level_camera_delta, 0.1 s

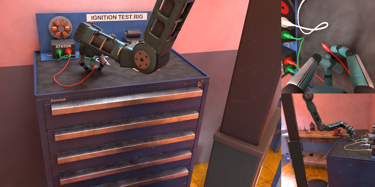R -173 439 1064, 0 91 42, 0 42 -91, 26, tips 0 30 107, 15 9 152, -15 9 152. Base. Camera 1418, 2 47 88, 100 -5 0

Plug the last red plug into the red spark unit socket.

R500503500500500500503t500500500i501501500m498501501 B500500500
